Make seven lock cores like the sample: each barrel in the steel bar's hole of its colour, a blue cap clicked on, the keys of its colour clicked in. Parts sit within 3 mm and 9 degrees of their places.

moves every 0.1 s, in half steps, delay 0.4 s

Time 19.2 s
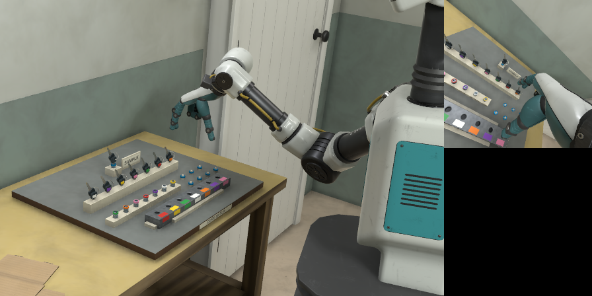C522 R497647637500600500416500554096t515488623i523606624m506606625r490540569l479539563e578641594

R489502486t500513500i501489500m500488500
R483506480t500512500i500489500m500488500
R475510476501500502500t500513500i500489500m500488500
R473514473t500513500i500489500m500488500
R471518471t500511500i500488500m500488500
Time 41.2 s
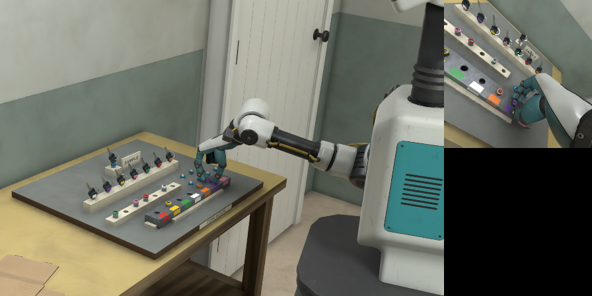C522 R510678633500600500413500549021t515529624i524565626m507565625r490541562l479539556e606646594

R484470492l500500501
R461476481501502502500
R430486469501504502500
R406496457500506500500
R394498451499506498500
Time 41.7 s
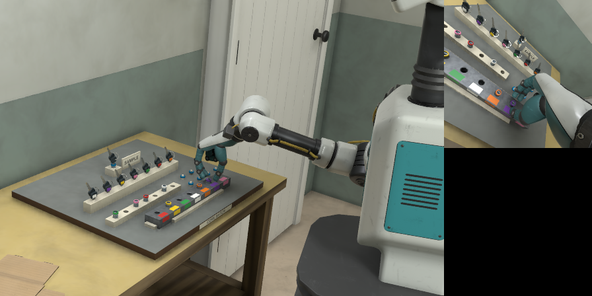C522 R509674633500600500413500549021t515529624i524565626m507565625r490541566l479539559e604645595

R402498455500506500500
R424502464
R456512478503504500500
R483524490
R498530497
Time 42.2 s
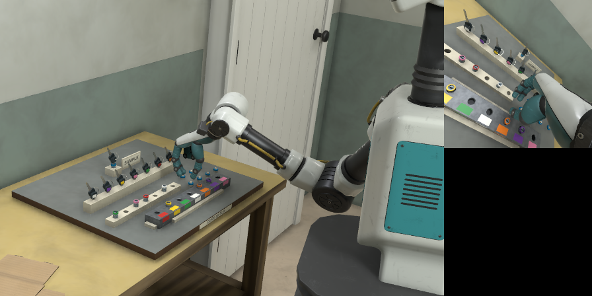C522 R488673623500600499415500553021t515529624i524565626m507565625r490541566l479539559e574656577

R502526499
R502514496
hold
R500498497
hold
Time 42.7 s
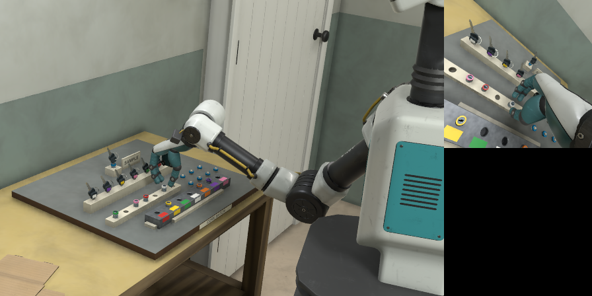C522 R482678621500600500416500554021t515529624i524565626m507565625r490541566l479539559e568657571

hold
Rt500505500i500494500m500495500
hold
Rt500505500i499494500m500494500
Rt500504500i499494500m500494500
Rt500504500i500494500m500494500
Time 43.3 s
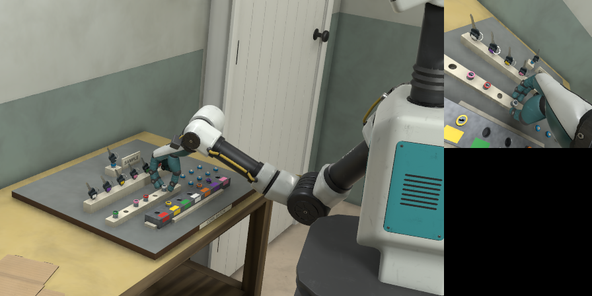C522 R482680621500600500416500554016t515532624i524562626m507562626r490541566l479539559e568657570

Rt500499500i500499500m500494500
Rt500504499i499497499m500499499
Rt501508497i499495498m499499498r500500498l500500498
Rt501507498i499496499r500500497l501500497
Rr500500497
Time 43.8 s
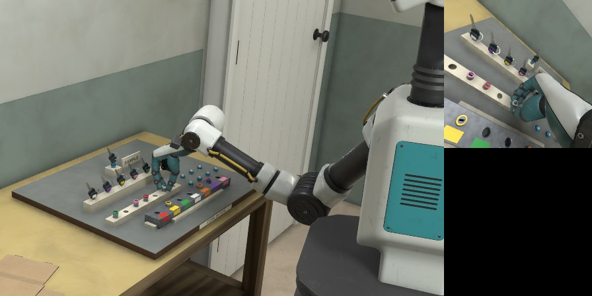C522 R482680621500600500416499554008t515534625i524557626m507555626r490541566l479539559e568657570

R502494496t501504499i499496498r500500497l500501498
R502486496i499495498
R500474497
R502458499
R505448496500498500500
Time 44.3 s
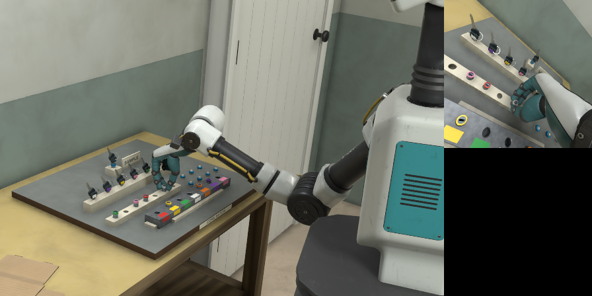C522 R482680621500600500416500554006t515535624i524557626m506556625r490541562l479539556e569657570

R523456491
R543470481500496500500
R569486472499492498500
R579494466499490498500
R563500474t501505498r500501499l500500499
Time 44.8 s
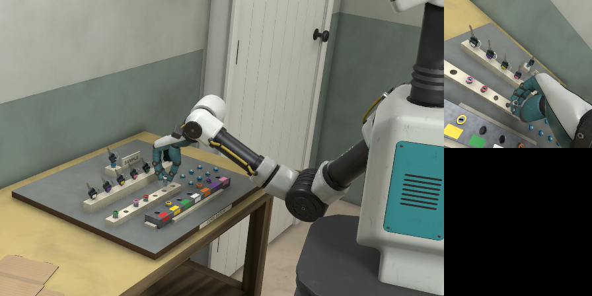C522 R483671620500600500415499553006t515535624i524557626m506555625r490541561l478540556e568656573

R537506483500496500500t501506498
R513510490i499495498r500501498l501500499
R504514495t501505499m501500500r500500499
R499508498
Ri499496499r500500501
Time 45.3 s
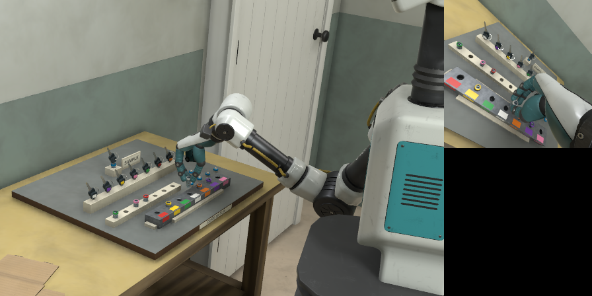C522 R498670614500600501413500549006t515535624i524556626m506555625r490541560l478540555e586659578

Rm500499500
hold
hold
R500502497
R500508497
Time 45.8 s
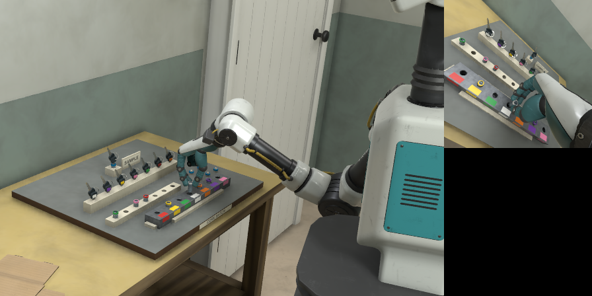C522 R498673614500600500412500548006t515535624i524556626m507556625r490542560l479540554e587659577

R502514496
R502514499
R502514499
R500514497
R500508497
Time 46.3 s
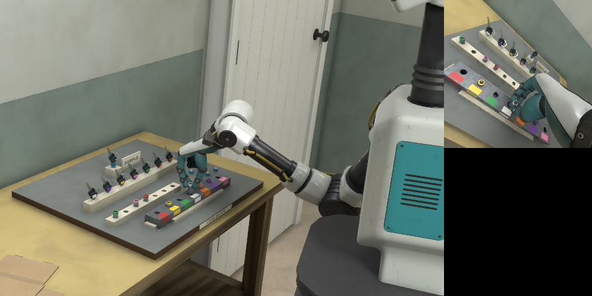C522 R498675614500600500412500548006t515535624i524556626m507556625r490542560l479540554e588660576

hold
hold
hold
Rt501502500i499498500m500499500
Rt500499500i500499500m500499500
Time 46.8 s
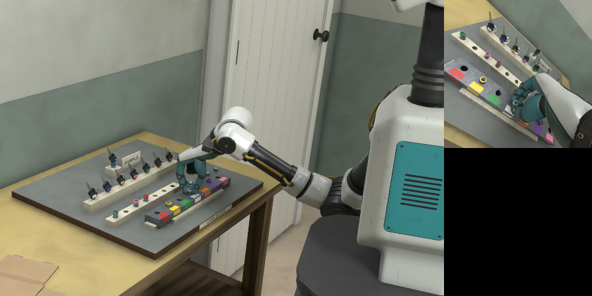C522 R498678614500600500412500548006t515535624i524556626m507556625r490542560l479540554e588661575

Rt500498500i500502500m500502500
Rt500496500i500504500m500505500
Rt500493500i500510500m500510500r500500501l500500501
Rt500496500i500507499m500507500r500499503l500499502
Rr500498503l500499504
Rr500499503
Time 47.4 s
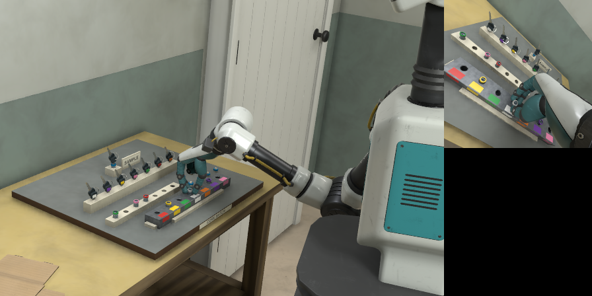C522 R498678614500600500412500548010t515533624i524558626m507557625r490542560l479540554e588661575

R500492497i499500500
R500482497r500500502l500500501
R496472495i500499500l500500501
R488470494
R465476486500502500500
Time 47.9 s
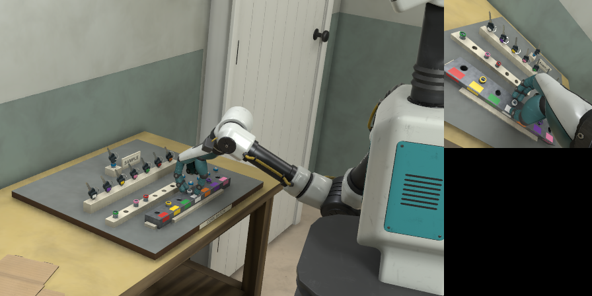C522 R498678614500600500412500548022t515528624i524566625m507565625r491540564l479539558e588661575

R435486476500506500500
R411494467500506500500
R399496460500506500500
R408498463500506500500
R433502473
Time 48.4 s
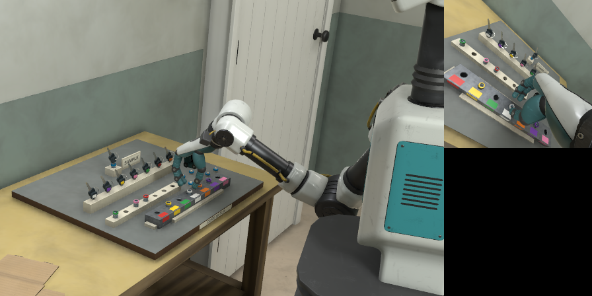C522 R494673613500600500413500549022t515528624i524565625m507565625r491540566l479539559e578661571

R461512484
R485524493501502502500
R498530497
R503526498
R500514497
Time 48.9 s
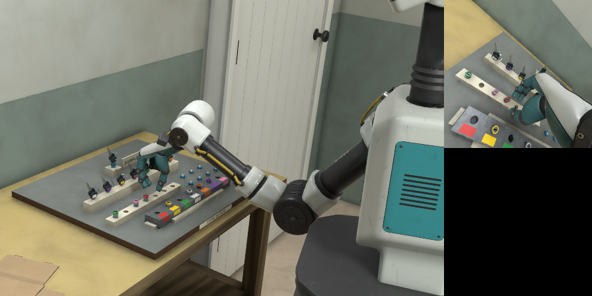C522 R473674605500600500415501553022t515528624i524565625m507565625r491540566l479539559e557657558

hold
R500498497
hold
hold
Rt500505500i500495500m500495500
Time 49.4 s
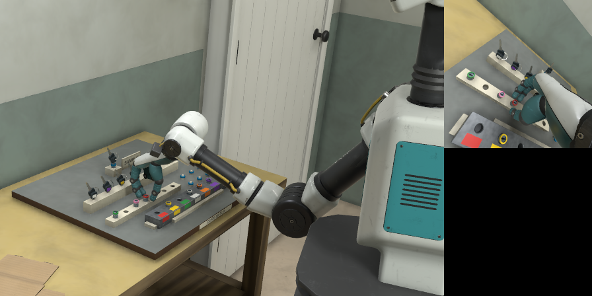C522 R471680604500600500416500554022t515528624i524565625m507565625r491540566l479539559e558658556

hold
Rt500505500i500495500m500494500
Rt500505500i500495500m500494500
Rt500505500i500495500m500494500
Rt500501500i500494500m500494500
Rt501504499i499498499m500499499
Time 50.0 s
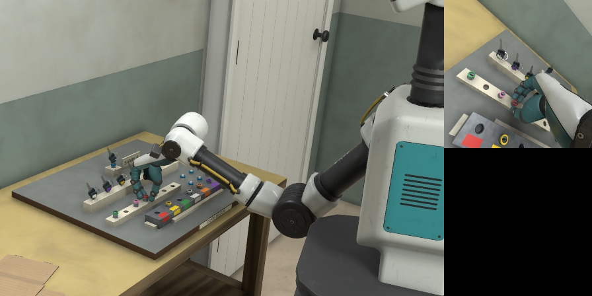C522 R471680604500600500416500554011t515534624i524559625m507559626r491540566l479539559e559658556

Rt501507497i499498498m499499498r500500498l501500498
Rr500500497
Rl501500497
R502490499t500504499r500500497
R500484497i499496499l500500498
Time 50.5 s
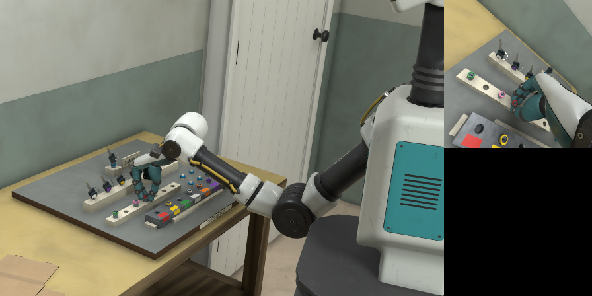C522 R471680604500600500416500554007t515535625i524557626m506556625r491540565l479539559e558658556

R500470497
R500456497r499501498l500501498
R504452492
R510460483500498500500
R519474461500496500500
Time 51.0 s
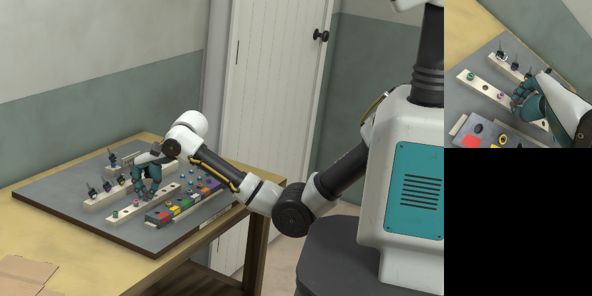C522 R471678604500600500416500554006t515536624i524557625m506556625r491540561l479539555e558658557

R530486436500494500500t500505499r500501499l500501499
R535494422500494500500
R535496422502494499500
R526500441502494499500
R515506467499496498500
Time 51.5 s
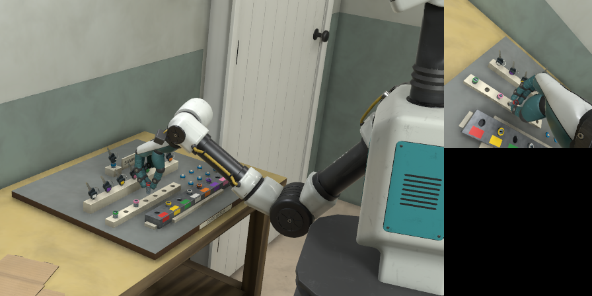C522 R475670598499600500414500552006t515536624i524557625m506556625r490541559l479540554e558659553

R508510487
R504512495
R502508496
R500502497
hold
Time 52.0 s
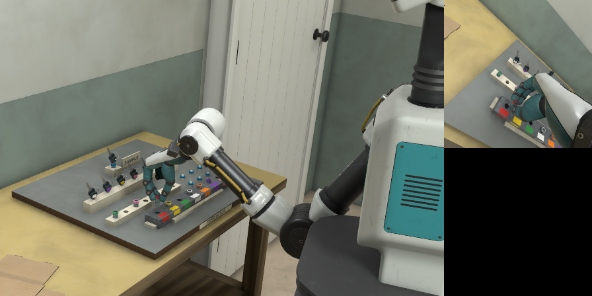C522 R480672586500600500413500549006t515536624i524557625m506556625r490541559l478541553e562664543

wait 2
R500502497
R500508497
R502514496
R502514499
R502514499
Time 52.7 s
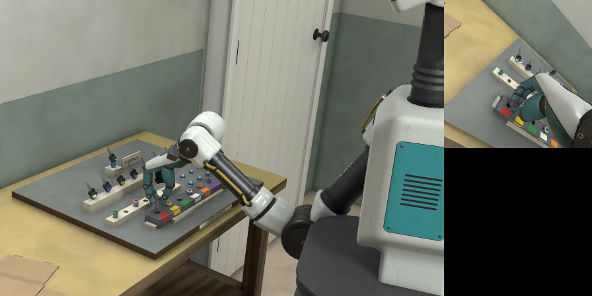C522 R480673586500600500413500549006t515536624i524557625m506556625r490541559l478541553e562664543

R502514499
hold
R500502497
hold
hold
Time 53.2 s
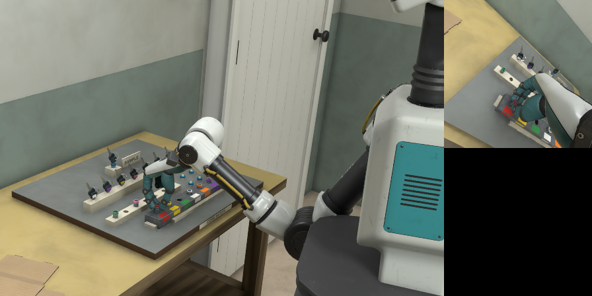C522 R480677586500600500413500549006t515536624i524557625m506556625r490541559l478541553e564665542

hold
Rt500502499i499498499m500499499
Rt500501500i500499500m500499500
Rt500498500i500502500m500502500
Rt500496500i500504500m500505500
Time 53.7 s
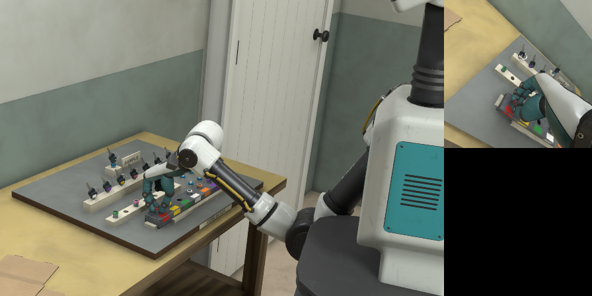C522 R480678586500600500413500549006t515536624i524557625m506556625r490541559l478541553e564665542

Rt500493500i500507500m500509500r500500502l500500501
Rt500495500i500506500r500499504l501498503
Rm500504500r500499505
Rr500499504l500500502
R502492499t501500500l500500502
